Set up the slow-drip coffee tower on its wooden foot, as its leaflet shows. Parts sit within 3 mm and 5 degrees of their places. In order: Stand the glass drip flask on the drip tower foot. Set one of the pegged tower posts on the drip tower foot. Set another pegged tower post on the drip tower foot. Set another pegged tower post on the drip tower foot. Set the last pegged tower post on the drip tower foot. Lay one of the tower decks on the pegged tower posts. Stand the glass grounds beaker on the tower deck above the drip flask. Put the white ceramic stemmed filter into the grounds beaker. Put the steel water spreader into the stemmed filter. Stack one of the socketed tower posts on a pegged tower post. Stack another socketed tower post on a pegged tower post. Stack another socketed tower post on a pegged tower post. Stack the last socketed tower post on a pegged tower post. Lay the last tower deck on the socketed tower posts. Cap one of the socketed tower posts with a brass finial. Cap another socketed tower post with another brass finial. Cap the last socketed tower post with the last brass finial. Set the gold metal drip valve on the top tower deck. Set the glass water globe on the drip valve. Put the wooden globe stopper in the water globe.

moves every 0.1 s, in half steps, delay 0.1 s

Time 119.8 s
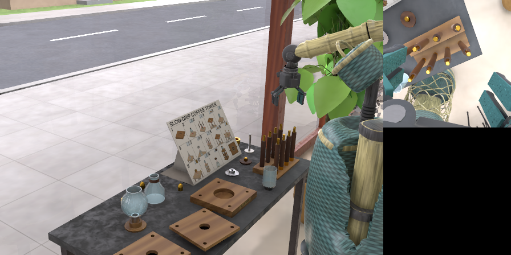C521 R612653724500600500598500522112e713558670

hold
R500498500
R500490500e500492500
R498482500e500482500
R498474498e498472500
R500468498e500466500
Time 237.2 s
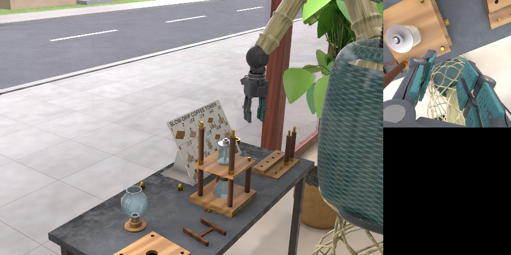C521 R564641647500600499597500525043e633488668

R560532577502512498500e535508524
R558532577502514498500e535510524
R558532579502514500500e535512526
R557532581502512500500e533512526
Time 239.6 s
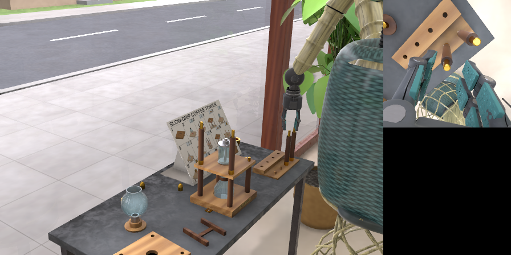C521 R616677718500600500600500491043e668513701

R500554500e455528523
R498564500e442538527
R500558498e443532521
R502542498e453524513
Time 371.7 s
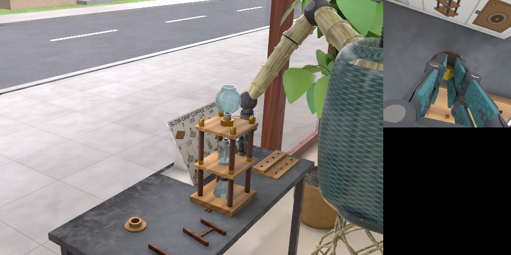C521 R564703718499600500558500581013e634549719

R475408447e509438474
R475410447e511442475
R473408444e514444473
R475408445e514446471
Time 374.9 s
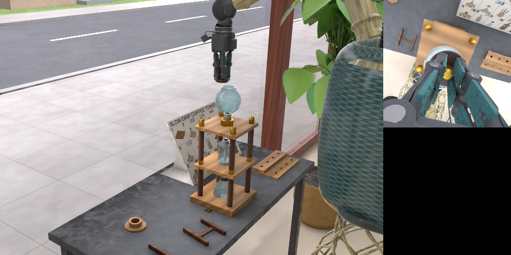C521 R530597642500600500558500582013e635490673

R502500500
R502500500
hold
hold
R517502489
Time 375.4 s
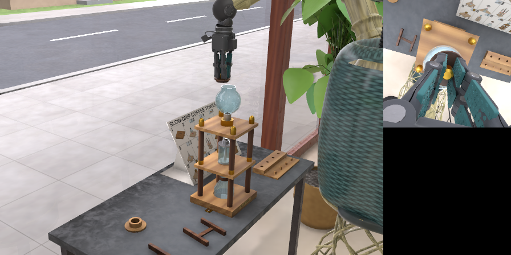C521 R530597642500600500558500582013e635490673

R531506478
R529506478
R517508485
R506516494e498504506
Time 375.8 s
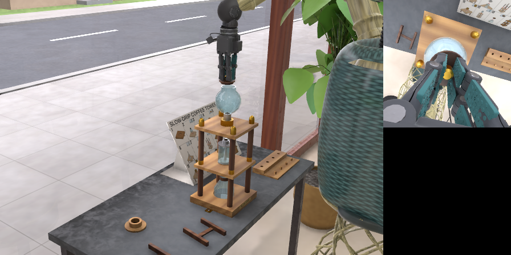C521 R535598639500600500558500582013e638489672

R500520500
R500518500
R502514498
R500508498
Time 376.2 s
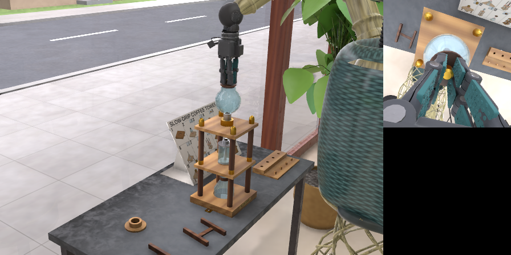C521 R536602639500600500558500582013e637489672

hold
hold
R500502500500500500522
hold
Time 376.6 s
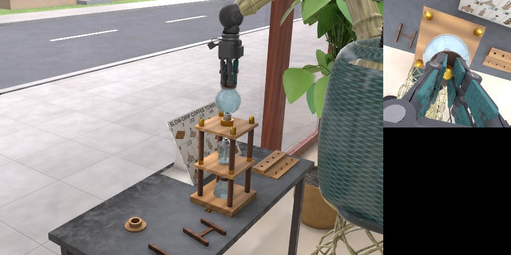C521 R536603638500600500558500582013e637489672

hold
hold
hold
hold
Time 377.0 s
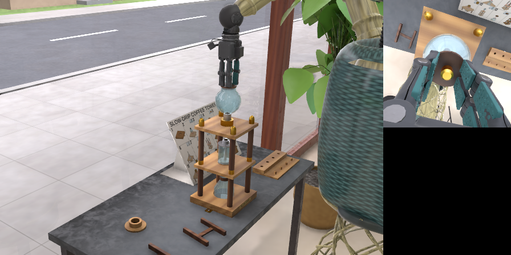C521 R536603638500600500558500582035e637489672

R500486500
R500460500
R508442492e532490496
R525436479e544486492
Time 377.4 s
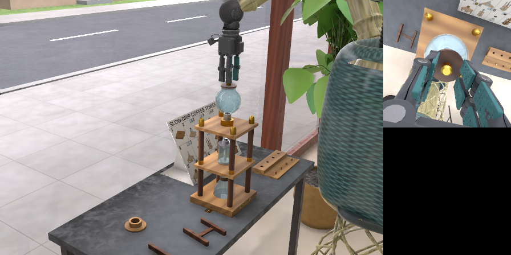C521 R536597639500600500558500582035e639489672

R548448465500500500540e555482487
R569468450500500500540e560496505
R575482444500500500540e552520537
R567488452500500498540e539536554
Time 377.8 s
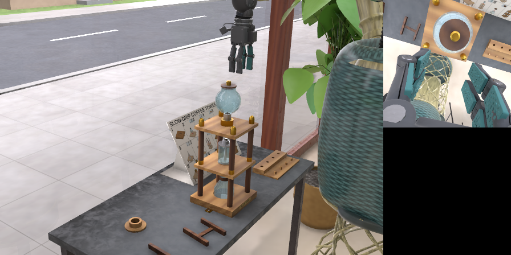C521 R548588629499600500558500582074e650486671

R550494467498500498533e523534549
R531496478e512526535
R515498485e503514520
R506500492e500508508
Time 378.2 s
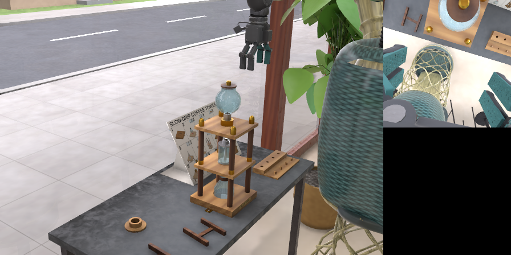C521 R558586623500600500558500582112e657492680

Re498504504
hold
hold
hold
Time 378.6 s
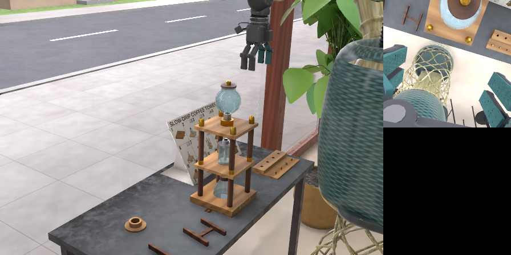C521 R558586623500600500558500582112e657493682

hold
hold
hold
hold
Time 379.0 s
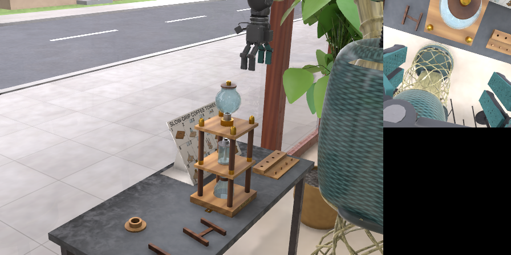C521 R558586623500600500558500582112e657493682

hold
hold
hold
hold
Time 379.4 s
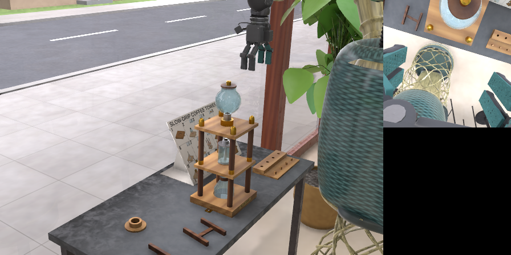C521 R558586623500600500558500582112e657493682

done
